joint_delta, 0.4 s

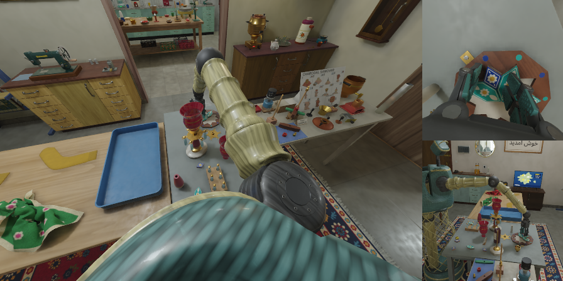R joints 104 31 -9 57 2 -45 -37, 811 -698 41, 0 0 -100, 7 -100 0, 54. Torso joints 831. Base. Head -48 49. Camera 103 -59 817, 44 -48 -76, -74 -67 0

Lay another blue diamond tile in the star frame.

R530505484540497517507493 B500500500
